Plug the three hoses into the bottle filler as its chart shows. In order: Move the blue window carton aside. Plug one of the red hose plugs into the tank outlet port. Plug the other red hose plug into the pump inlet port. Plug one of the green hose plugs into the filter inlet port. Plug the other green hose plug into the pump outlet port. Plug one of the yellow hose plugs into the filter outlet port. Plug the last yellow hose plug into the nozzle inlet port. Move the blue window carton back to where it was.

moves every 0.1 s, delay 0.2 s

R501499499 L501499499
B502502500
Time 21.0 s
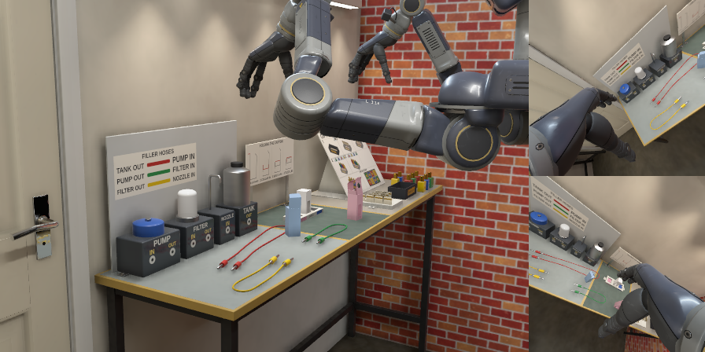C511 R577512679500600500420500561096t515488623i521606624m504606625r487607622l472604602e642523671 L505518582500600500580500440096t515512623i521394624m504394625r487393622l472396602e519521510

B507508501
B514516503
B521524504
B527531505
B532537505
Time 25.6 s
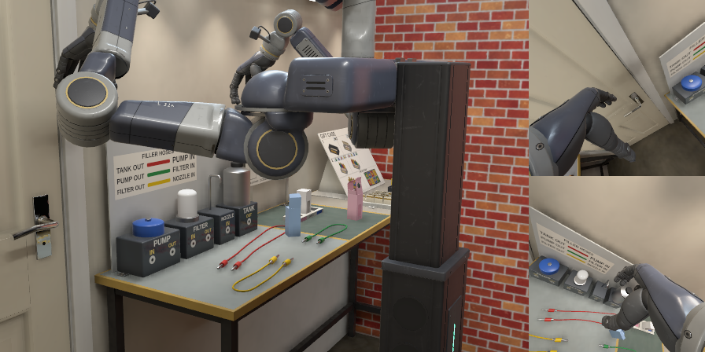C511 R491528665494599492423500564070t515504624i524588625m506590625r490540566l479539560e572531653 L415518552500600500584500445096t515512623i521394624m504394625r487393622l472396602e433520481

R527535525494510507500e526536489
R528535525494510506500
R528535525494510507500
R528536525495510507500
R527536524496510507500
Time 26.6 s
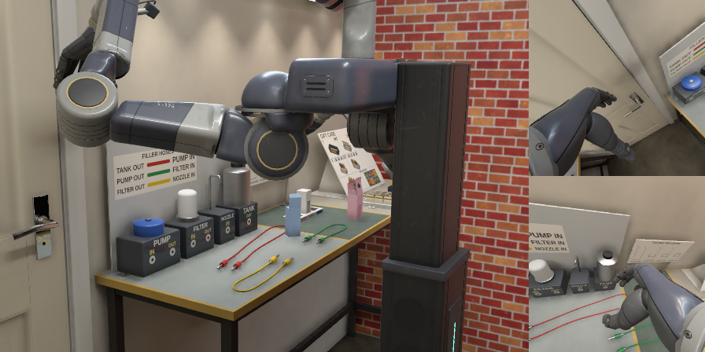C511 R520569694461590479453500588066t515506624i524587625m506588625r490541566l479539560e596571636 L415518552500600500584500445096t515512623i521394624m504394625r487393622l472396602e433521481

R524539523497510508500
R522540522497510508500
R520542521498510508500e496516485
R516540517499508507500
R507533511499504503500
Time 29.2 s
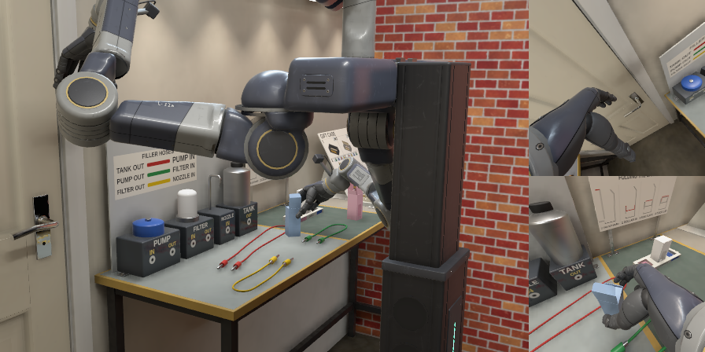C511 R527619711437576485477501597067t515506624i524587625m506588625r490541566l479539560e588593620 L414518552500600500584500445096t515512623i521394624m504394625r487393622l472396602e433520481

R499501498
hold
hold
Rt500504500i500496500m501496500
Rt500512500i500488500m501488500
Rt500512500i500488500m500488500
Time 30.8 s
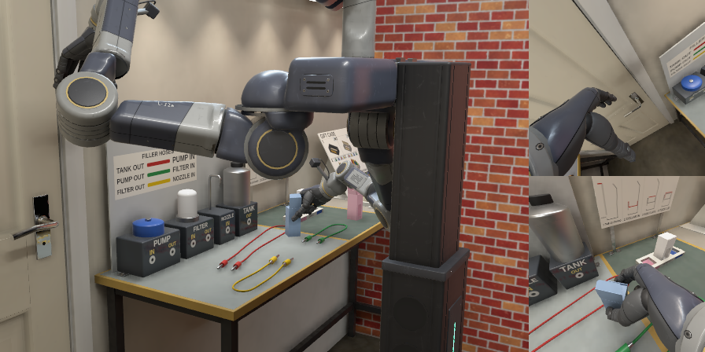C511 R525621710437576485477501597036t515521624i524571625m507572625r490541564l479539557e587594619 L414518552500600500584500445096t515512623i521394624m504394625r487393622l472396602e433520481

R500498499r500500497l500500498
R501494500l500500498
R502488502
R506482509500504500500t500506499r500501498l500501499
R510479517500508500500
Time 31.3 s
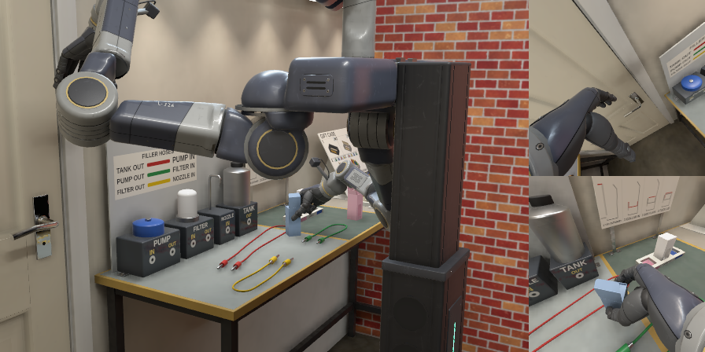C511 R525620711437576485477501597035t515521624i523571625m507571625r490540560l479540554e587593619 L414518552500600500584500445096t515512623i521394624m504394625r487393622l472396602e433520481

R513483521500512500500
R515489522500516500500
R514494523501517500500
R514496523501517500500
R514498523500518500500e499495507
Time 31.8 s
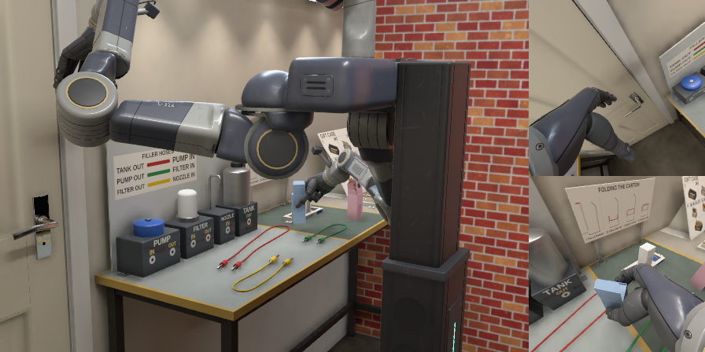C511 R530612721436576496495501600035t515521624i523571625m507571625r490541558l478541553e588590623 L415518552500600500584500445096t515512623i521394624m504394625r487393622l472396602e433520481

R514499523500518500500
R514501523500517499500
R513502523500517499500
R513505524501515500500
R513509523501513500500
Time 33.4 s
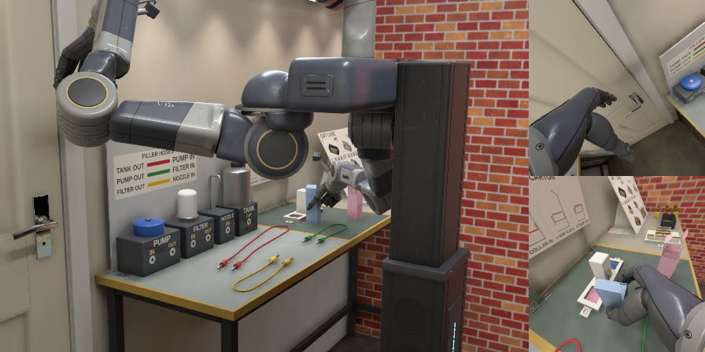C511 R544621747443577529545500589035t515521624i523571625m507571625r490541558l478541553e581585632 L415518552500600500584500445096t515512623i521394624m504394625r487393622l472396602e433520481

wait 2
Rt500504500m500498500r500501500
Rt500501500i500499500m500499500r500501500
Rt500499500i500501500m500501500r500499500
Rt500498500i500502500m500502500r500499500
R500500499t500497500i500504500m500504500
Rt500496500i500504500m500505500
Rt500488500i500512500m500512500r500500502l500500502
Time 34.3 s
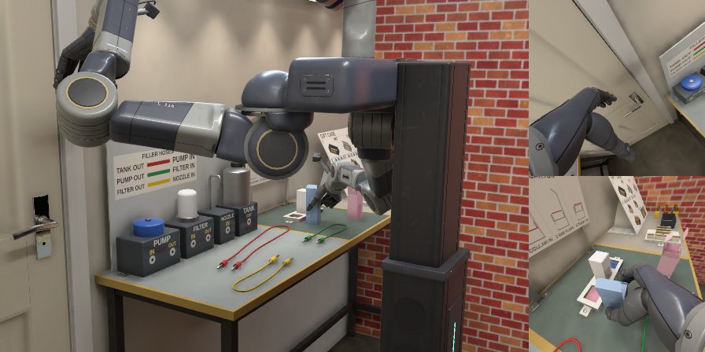C511 R544622747443577529545501589038t515520624i524572626m507572625r490541559l478541553e581586631 L414518552500600500584500445096t515512623i521394624m504394625r487393622l472396602e433521481

Rt500487500i500514500m500514500r500498503l500500503
Rr500499506
hold
Rl500500502
Rr500500502
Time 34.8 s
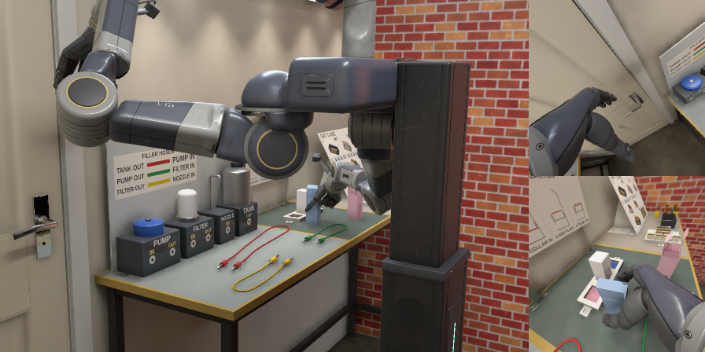C511 R544622747443577529545501589067t515506624i524588626m507588625r490539563l478541556e581585631 L415518552500600500584500445096t515512623i521394624m504394625r487393622l472396602e433520481

Rr500500501
Rl501498502
hold
Rl500499501
R501498498l500500501
R505492496
R511484493
R519472490e517500494
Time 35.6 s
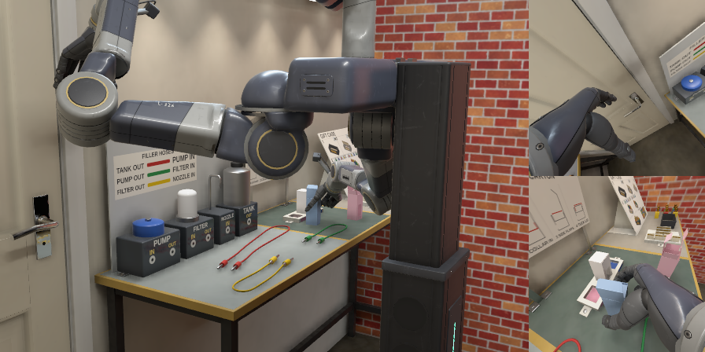C511 R545621746443577529545501589069t515505624i524588626m507589625r490540566l478539560e581585631 L414518552500600500584500445096t515512623i521394624m504394625r487393622l472396602e433520481

R525462487e521498493
R527457486
R525458486
R520463489
R514471492
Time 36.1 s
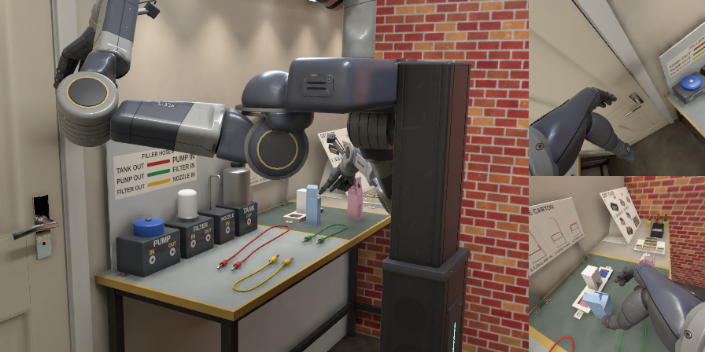C511 R556603741443577529546500589069t515505624i524588626m507589625r490540566l479539560e590586628 L415518552500600500584500445096t515512623i521394624m504394625r487393622l472396602e433520481

R508484495
hold
hold
R500499499
hold
hold
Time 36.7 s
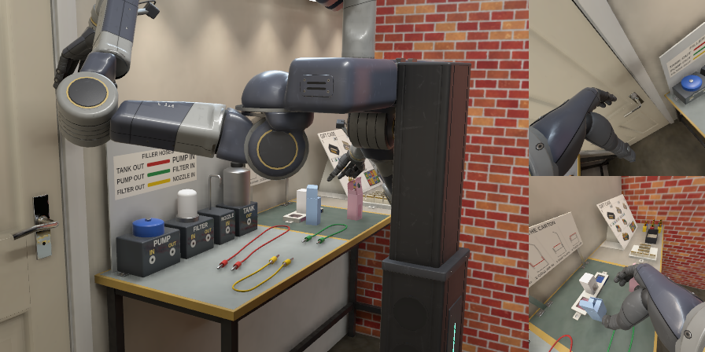C511 R562593738443577529545501589069t515505624i524588626m507589625r490540566l479539560e594584627 L415518552500600500584500445096t515512623i521394624m504394625r487393622l472396602e433521481

hold
R501498499
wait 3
Rt500499500i500501500m500499500
Rt500496500i498506500m499489498
Rt500490500i495512500m498467481
Rt500486499i493514498m499460463
Rt500487499i494511498m501468458
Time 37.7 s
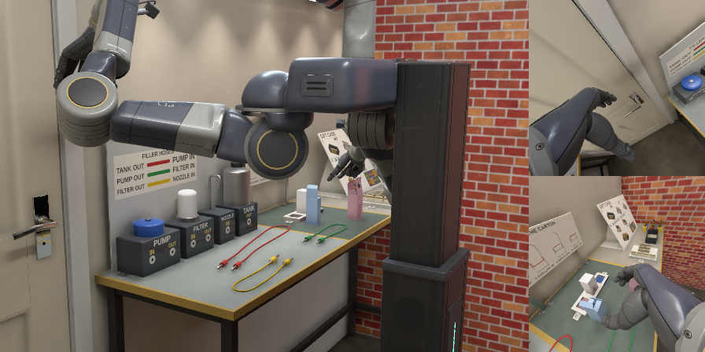C511 R562593738443577529545501589069t515504624i523590626m507586625r490540566l479539560e594584627 L415518552500600500584500445096t515512623i521394624m504394625r487393622l472396602e433521481

Rm501486471
Rm501496487
Ri499500500m500499494
Rm500500496
R496500493t500512502i499492502
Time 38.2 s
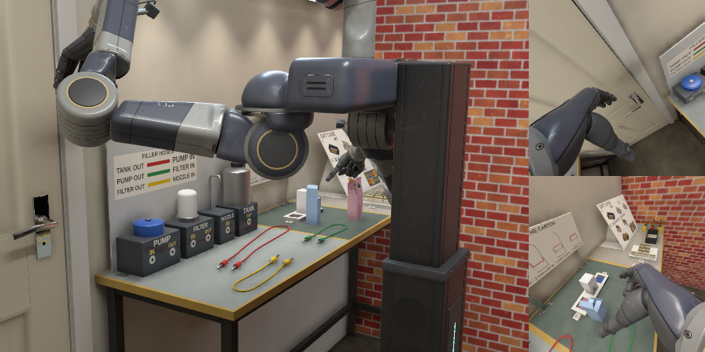C511 R562593738443577529545501589072t515488623i516606624m506543579r490540566l479539560e594584627 L415518552500600500584500445096t515512623i521394624m504394625r487393622l472396602e433521481

R488503483t500516501i500488502e500509490
R481505474500496499500t500514499i500489501
R476506469500489498500t500510494i500488495
R474507467499484497500t500510487i500489490
R474508467498482497500t501511484i501487483
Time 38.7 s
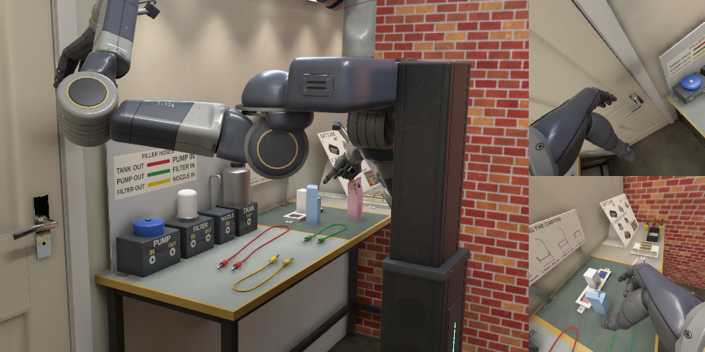C511 R557595732442577527543500590051t515503624i515595626m506543575r490540566l479539560e594587623 L415518552500600500584500445096t515512623i521394624m504394625r487393622l472396602e433520481

R474508467499482497500t501510488i501489487e502507490
R474508467499482497500t501511493i501490492e502506490
R474508467499482497500t499500499i499501501m500500499l500500499e500506492
R474508467500482496500t500505498i500497498m500500497r500501498l500500498e498506492
R474508467500483496500t500503499i500496499m500500499r500501500l501500500e498506493
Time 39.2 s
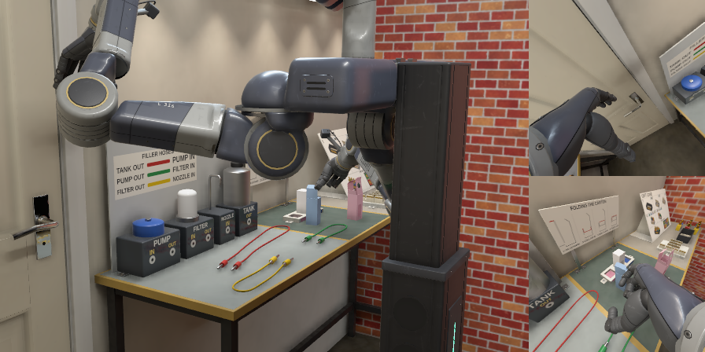C511 R542600713442581507512500599026t516518607i516575608m506543575r490540566l479539560e594593616 L414518552500600500584500445096t515512623i521394624m504394625r487393622l472396602e433521481

R473508467500483497500t501504499i501499498e497505493
R473508467501482497500t500498500i500499500m500500501l500500501e497505494
R474508467501482497500t500499500i500498499m500500499r500500499l500500499e496504495
R474508467501483497500i500497500m500500501r500500501l499500500e496504496
R473509467501483497500t500499500i500499500r500500501l501500500
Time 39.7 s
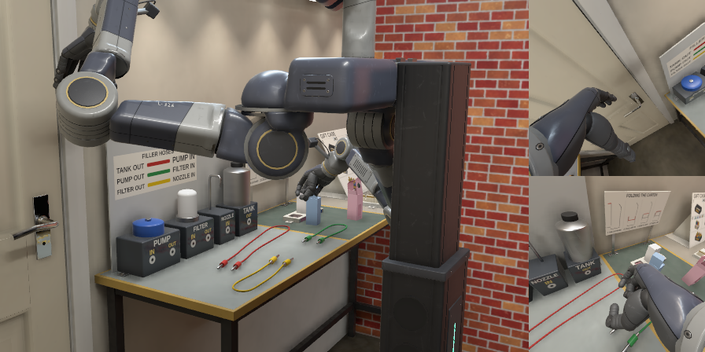C511 R527605695449585489479500598021t517522606i517573607m506543574r490541566l479539560e592596612 L414518552500600500584500445096t515512623i521394624m504394625r487393622l472396602e433520481

R473509467501483497500t500503500i500497500m500500498r500500498l500500498
R473509466501483497500t500501500i500499500m500501500r499500500l501500500
R473510466501482497500t500504499i500497499m500500498r500500498l500500499
R474510467502482497500t501500500i500501500m500500502r500500502l500500501e496501502
R474510467502483498500r500500501l500500501e496500502
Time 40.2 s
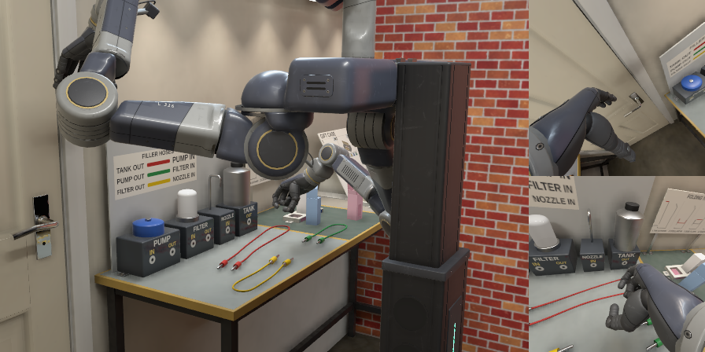C511 R512610676460588476448500586019t516523606i517569607m506543573r490540564l479539558e589599610 L414518552500600500584500445096t515512623i521394624m504394625r487393622l472396602e433521481

R474510467502483498500e494501503
R473510466503483498500i500501501e492501504
R473511466503483498500e492500505
R474512467503483498500
R474512467503483499500
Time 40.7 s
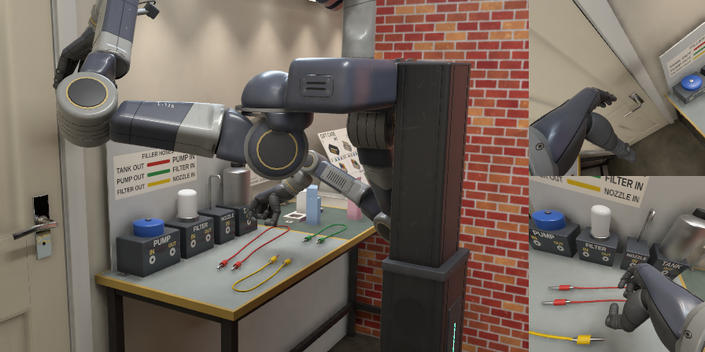C511 R497617657474591468423500563019t517523606i517570607m506543574r490540566l479539560e586599610 L414518552500600500584500445096t515512623i521394624m504394625r487393622l472396602e433521481

R474513467503483499500
R475516467503483499500
R478517471502488499500e489500506
R484517478501495500500
R491513487
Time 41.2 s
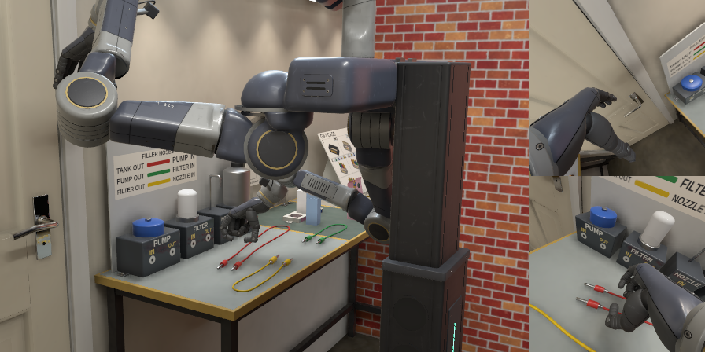C511 R483625639488594468406500534019t517523606i517571608m506543574r490540566l479539560e580599614 L414518552500600500584500445096t515512623i521394624m504394625r487393622l472396602e433520481

hold
hold
R501499500
hold
hold
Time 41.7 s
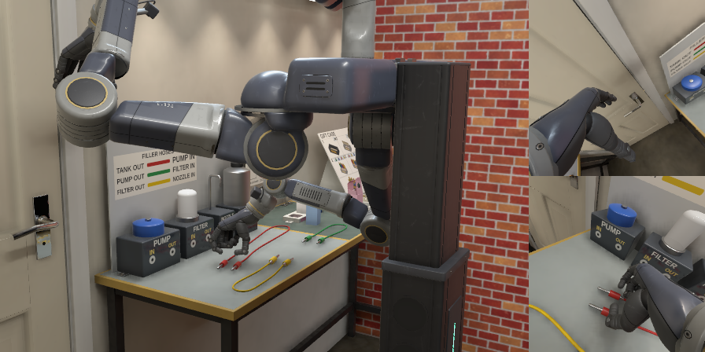C511 R478630633490594468405500530019t517523606i517571608m506543574r490540566l479539560e577601613 L414518552500600500584500445096t515512623i521394624m504394625r487393622l472396602e433520481

hold
R502500500
hold
R501500500
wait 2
R496504502t500504501i500496500
R492508504499501500500t500502500i500498499m500500499
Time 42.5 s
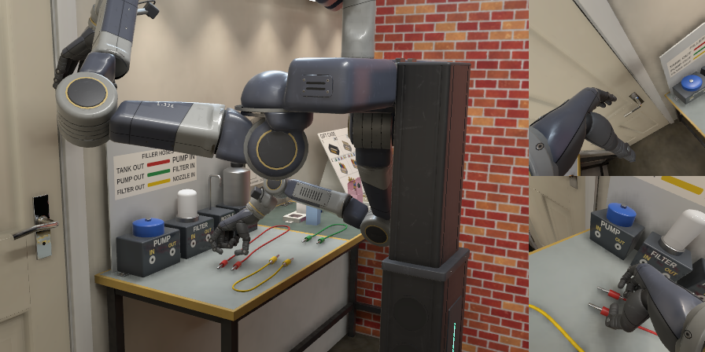C511 R478630633490594468405500530019t517523606i517571608m506543574r490540566l479539560e577601612 L414518552500600500584500445096t515512623i521394624m504394625r487393622l472396602e433521481

R493511503t500503499i501496498m500500497r500500497l500500498
R495512502t499499500i500499500m500501500r500500501l501500500
R498510500t500501500i501497500m500500499r500500499l500500499
R500508499i500500501m500500502r500500502l500500501
R499507500i500498500m500500501r500501500
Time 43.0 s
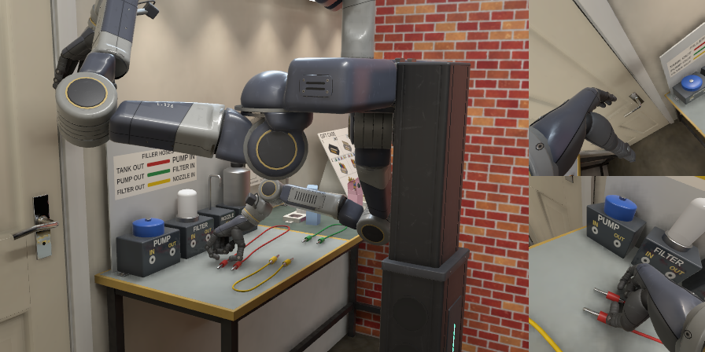C511 R474636635490594467405500531015t517525606i517567607m506544573r490540565l479539559e575600614 L414518552500600500584500445096t515512623i521394624m504394625r487393622l472396602e433521481

R495507500t500504499i500497499m500500498r500500498l500501498
R494508500t499501500i499500500m500500501r500500501l501500500
R494509500t499501501m500500501r500499501
R497510499l500500501
R501512498t498499501i500501500l500500501
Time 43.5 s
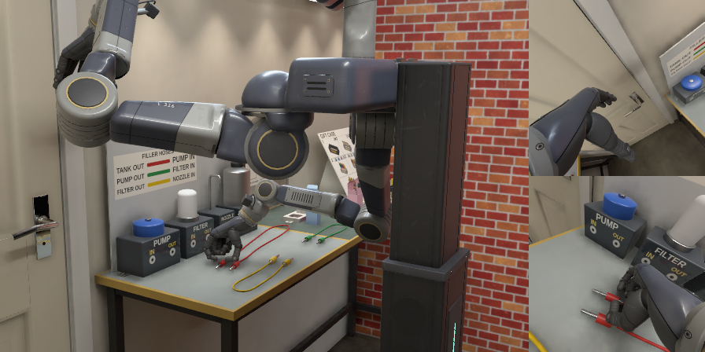C511 R472636636490594467405501531012t519528605i518565607m506543573r490540565l479539558e573600616 L414518552500600500584500445096t515512623i521394624m504394625r487393622l472396602e433521481

Rt497498501
Rt498499501i500501501
R502504499
Rt499497502
Rt499502501i500497501
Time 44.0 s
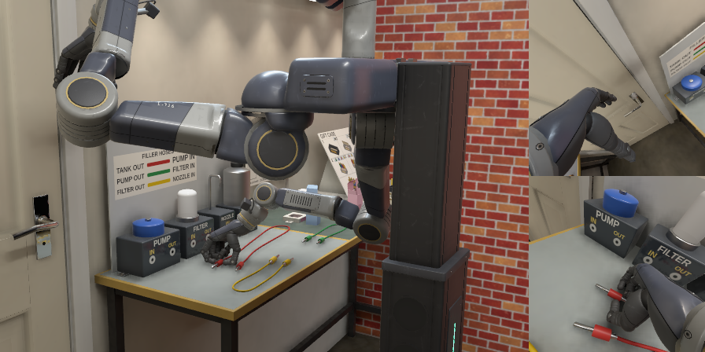C511 R471639636489594467405500531011t518529605i518567607m506543574r490540566l479539560e573600615 L415518552500600500584500445096t515512623i521394624m504394625r487393622l472396602e433521481

R501502499t499503501i500496501
R501500499
Rt500503500i501495500
Rt500503500i501495500
Ri500495500
R501500500t500497500i500495500
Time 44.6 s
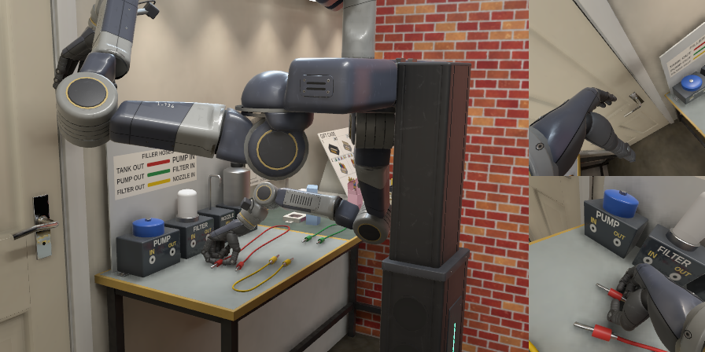C511 R471638636490594467405500531007t517531606i518563608m506543574r490540566l479539560e573600615 L414518552500600500584500445096t515512623i521394624m504394625r487393622l472396602e433521481

R501497500t500500499i500498499
R502492500t501504498i501496497m500500498r500501498l500500498
R501481500t501509497i501495496m500500497r500500497l501500497e502495509
R501474500t500504498i500497498m500500497e501492512
R501482499t500503499i500497499m500500497r500500497l501501497
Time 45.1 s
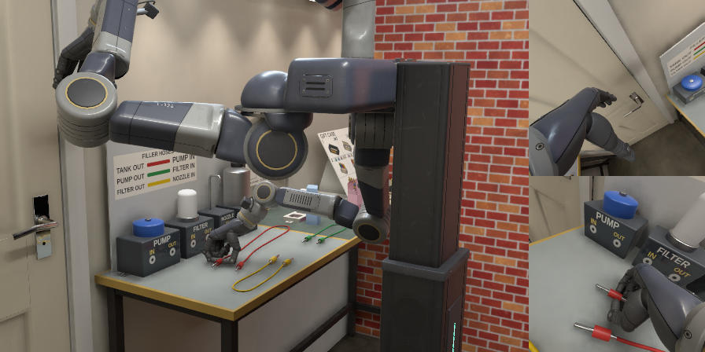C511 R471637636490594467405500531005t518531606i518559607m506543574r490540566l479539559e573600616 L414518552500600500584500445096t515512623i521394624m504394625r487393622l472396602e433521481

R501493499m500500497r500500497
Rm500500497r500500497l500500498
Rm500500497r500500497l500500498
R501499500
R504492503500503500500m500500497r500501498l500501498
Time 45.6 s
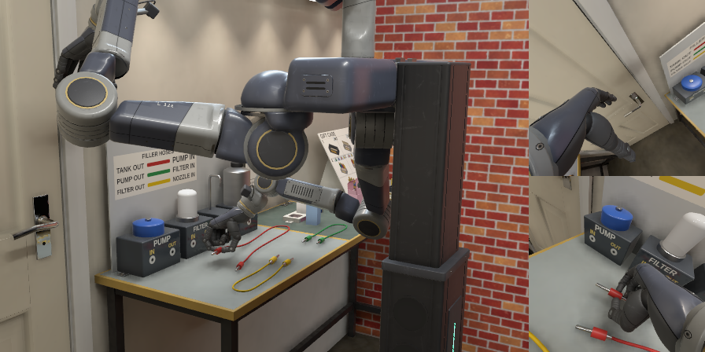C511 R471630636490594467405500531003t518534606i518559608m506544569r490540561l479540555e573598619 L414518552500600500584500445096t515512623i521394624m504394625r487393622l472396602e433520481

R507485508500507500500
R511484515500512499500
R515487520500516499500m500501498r500501499l500501499
R517491522499518499500
R516494522499518498500
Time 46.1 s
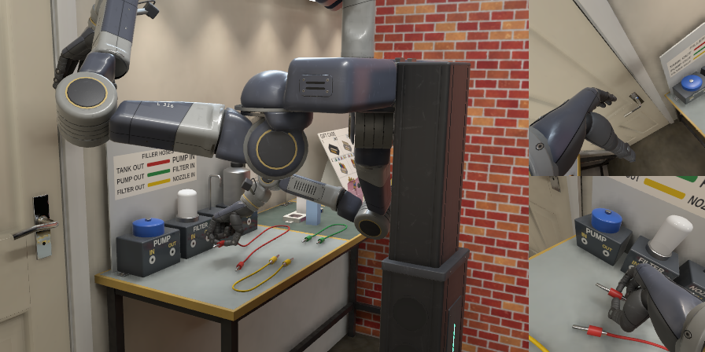C511 R474625640487594468409501541003t518534606i518559608m506544565r490541559l479541553e575598618 L414518552500600500584500445096t515512623i521394624m504394625r487393622l472396602e433520481

R516495523499518498500r499501499e505501497
R517496523499519499500e505501496
R517497523500519499500e503502495
R517498523500518499500e501502497
R517498523499518499500
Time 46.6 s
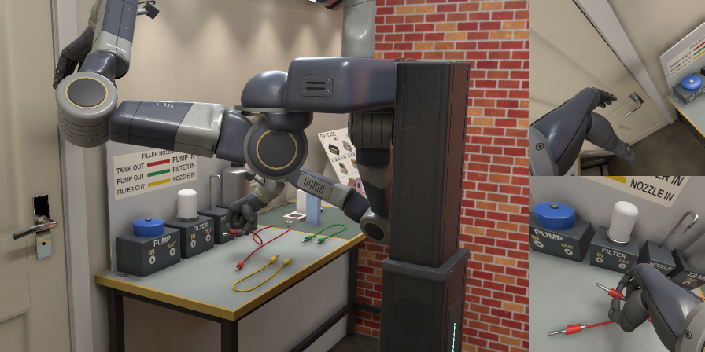C511 R483622653478594473429504570003t518534606i518559608m506545564r490542557l478542552e578600614 L414518552500600500584500445096t515512623i521394624m504394625r487393622l472396602e433520481

R517498523499518499500
R516499523499518499500
R516500523499518499500
R517500522499518499500
R517500523499519499500
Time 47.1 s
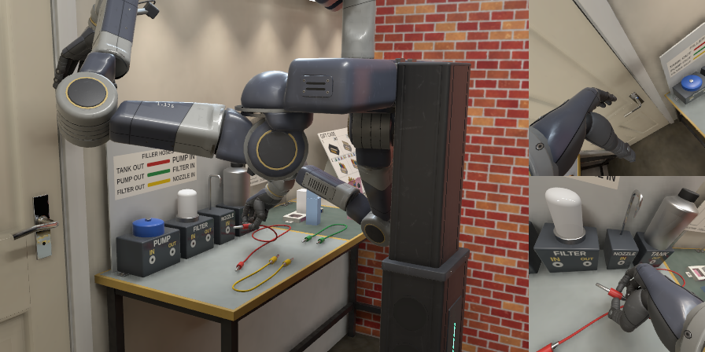C511 R491621667471594480458506590003t518534606i518559608m506545564r490542557l478542552e578601612 L414518552500600500584500445096t515512623i521394624m504394625r487393622l472396602e433521481

R516500523499519499500e499496507
R516500523498518499500
R516501524498518500500
R515501523499518500500
R515501523499518500500
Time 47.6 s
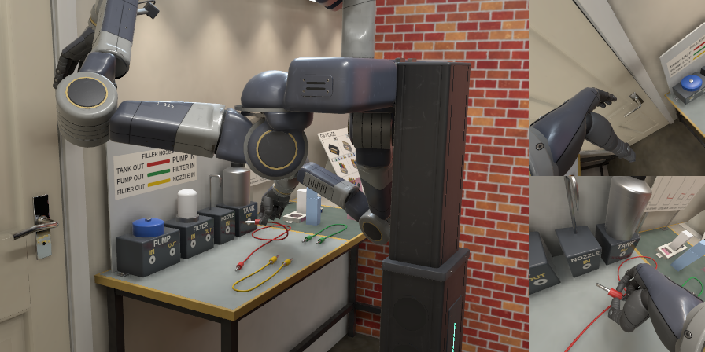C511 R500621680467594488492510599003t518534606i518559608m506545564r490542557l478542552e577600614 L414518552500600500584500445096t515512623i521394624m504394625r487393622l472396602e433520481

R514502524499519500500
R514503524499519500500
R511505523499518500500e494492514
R504512522499516500500
R497517520499514500500
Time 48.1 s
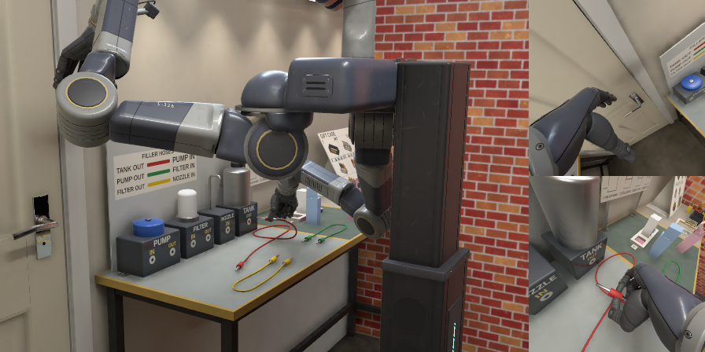C511 R508623694464593498528513595003t518534606i518559608m506545564r490542557l478542552e574598619 L414518552500600500584500445096t515512623i521394624m504394625r487393622l472396602e433521481

R488516516500509500500i501495498r500501499
R483512513t500504498i501494497l500500499
R488506507t500505498i501493497m500500499
Rt500506497
Rt500505498
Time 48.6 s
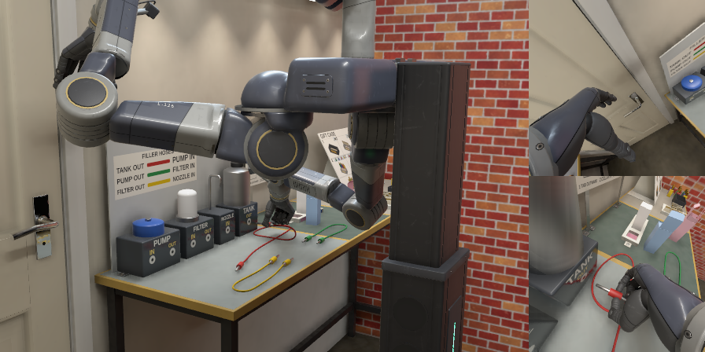C511 R504630705465593504547514587003t518534606i518559608m506545564r490543557l478542552e567593626 L414518552500600500584500445096t515512623i521394624m504394625r487393622l472396602e433521481

Rt500502499i501496498
hold
hold
R495498502499504499500m500500501
R490497505499507499500
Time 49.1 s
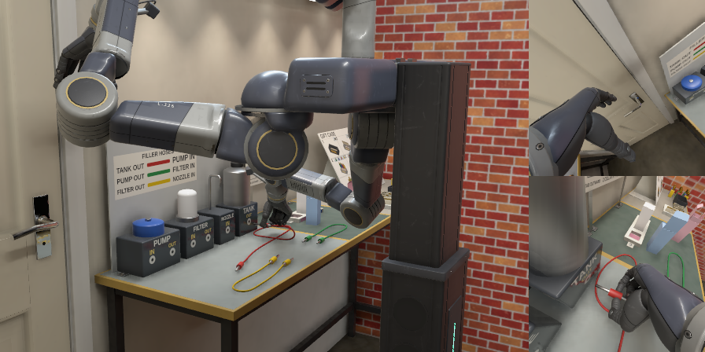C511 R503631706464593504547514587003t517534606i518559608m506545563r490543556l478542551e567593626 L415518552500600500584500445096t515512623i521394624m504394625r487393622l472396602e433520481

R490497505500505499500
R493499503
R496499502
R497499502
hold
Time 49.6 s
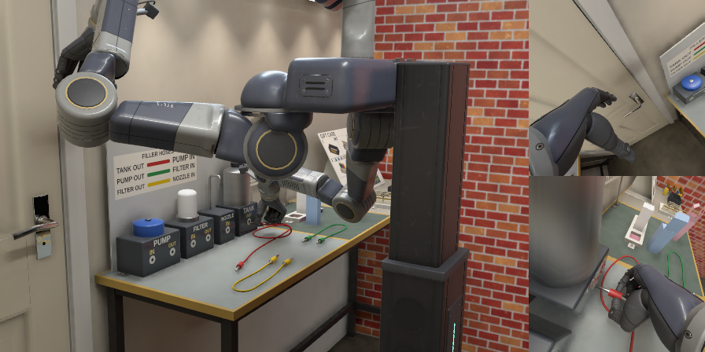C511 R499630708466594506553514584003t517534606i519559608m506545564r490543556l478542551e562590630 L414518552500600500584500445096t515512623i521394624m504394625r487393622l472396602e433521481

Rt501503498i501494497
Rt502504498i501493497m500500499
Rt502505498i501492496
R498499499500500501500t502506497i502491495
R501499498503501506500t502507497
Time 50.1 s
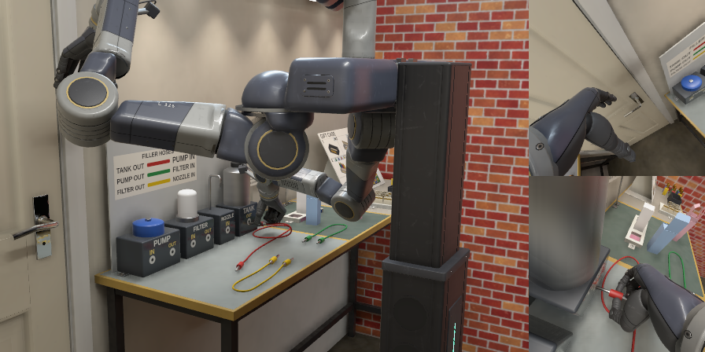C511 R499630708466594506553514584003t517534605i518559608m506545564r490543556l478542551e561589630 L415518552500600500584500445096t515512623i521394624m504394625r487393622l472396602e433521481

R504500496506502509500e514512486
R504500496504502507500
Rt501504498i501494497
Rt501502499i500496498
hold
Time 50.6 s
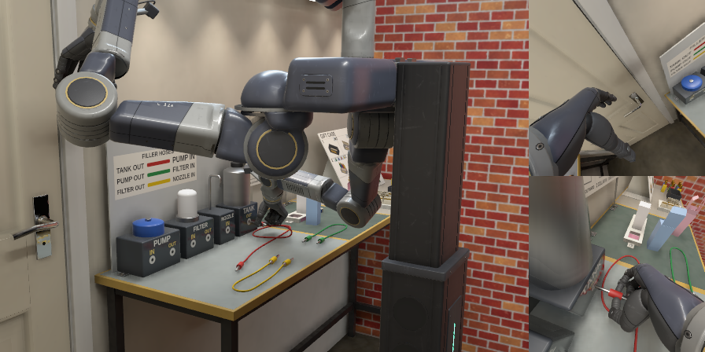C511 R500631708458590512554514583003t517534605i519558607m506545563r490543556l478542551e565593626 L414518552500600500584500445096t515512623i521394624m504394625r487393622l472396602e433520481

hold
R500499499500502499500m500500501
R500499499499504498500
R499499500499503499500
R499499500
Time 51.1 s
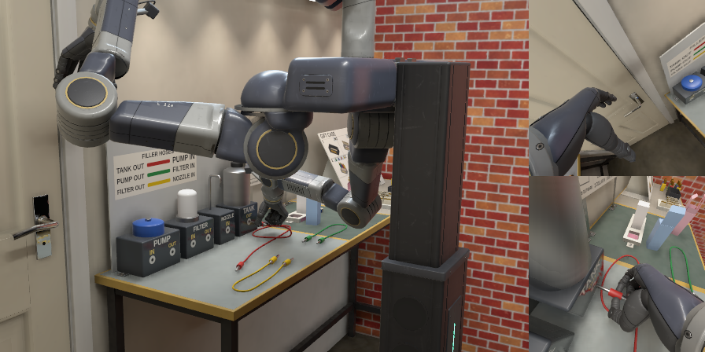C511 R500630708458590512555514582003t518534606i518559608m506545563r490543556l478542551e565593626 L414518552500600500584500445096t515512623i521394624m504394625r487393622l472396602e433520481

R498499501
R497499501
hold
Ri501495498
Rt500504499i501494497m500500499
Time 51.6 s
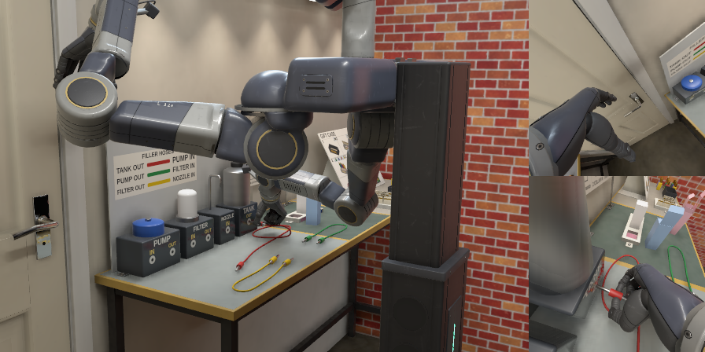C511 R499631708460591512558515580003t518534606i518559608m506545564r490543556l478542551e563592628 L415518552500600500584500445096t515512623i521394624m504394625r487393622l472396602e433520481

Rt500505498i501493496
Rt501506497i502492495
R502499499500496499500t502507497i502491496
R505499497499492498500
R505499497499494498500t501506498i501493497
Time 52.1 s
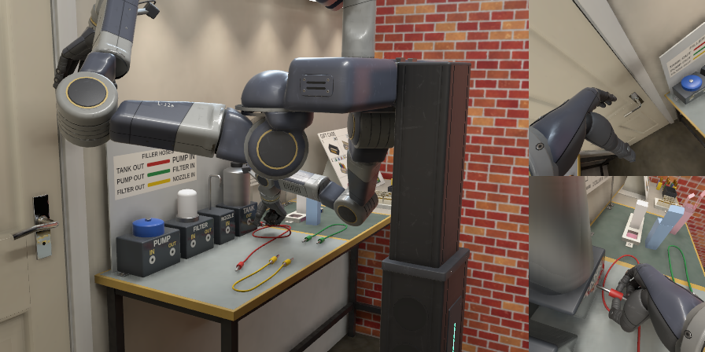C511 R499631708460591512558515580003t517534606i518559607m506545563r490543556l478542551e563592628 L414518552500600500584500445096t515512623i521394624m504394625r487393622l472396602e433520481

R503499498t500503499i500496498
Rt500502499
hold
Rm500500501
R500499499
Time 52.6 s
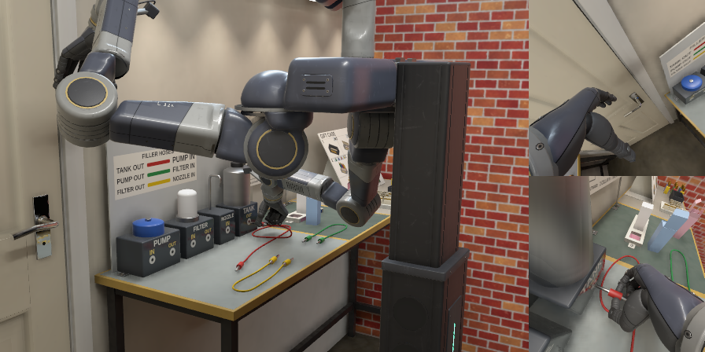C511 R500630708461592509551514585003t518534606i518559608m506545563r490543556l478542551e564592627 L414518552500600500584500445096t515512623i521394624m504394625r487393622l472396602e433520481

R499499500501501501500
R499499500
R499499500
R498499501
R498499501
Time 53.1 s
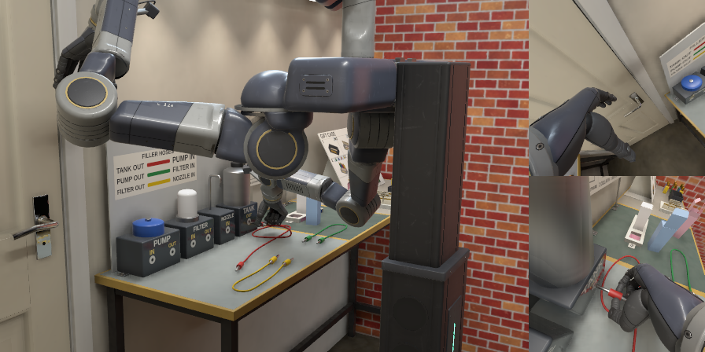C511 R499631708460591510552514584003t518533606i518559608m506545564r490543556l478542551e564592627 L414518552500600500584500445096t515512623i521394624m504394625r487393622l472396602e433520481

hold
R500499500
hold
hold
Rt500504498r500500501l501500501
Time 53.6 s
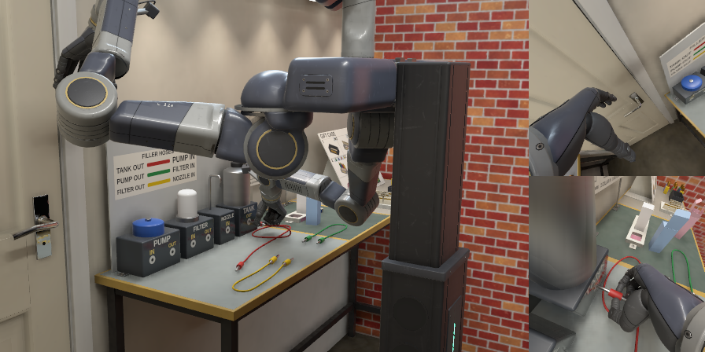C511 R499630708460591510552514584003t518533606i518559608m506545564r490543556l478542551e563592628 L414518552500600500584500445096t515512623i521394624m504394625r487393622l472396602e433520481

Rt501508496i502491495m500500501
R498499501t501511495i502489494
R494499503m500500499r500500499
R492499503t501512495i502488494l500500499
R492499503
R489498503500500501500t503514493i503486492
R486498504t504516491i504484490
